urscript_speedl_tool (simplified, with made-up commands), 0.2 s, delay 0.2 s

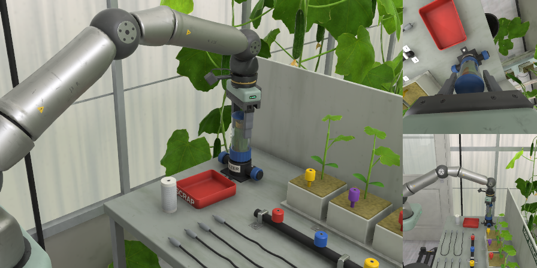R 106 518 1180, 0 100 0, -35 0 94, 62. Base. Camera 653, 0 41 91, 100 0 0

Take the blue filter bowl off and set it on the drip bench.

speedl(in_tool([-0.002, 0.000, -0.001, 0.00, 0.00, 1.98]), a=5)
rq_move(111)
set_base([0.000, 0.000, 0.00])
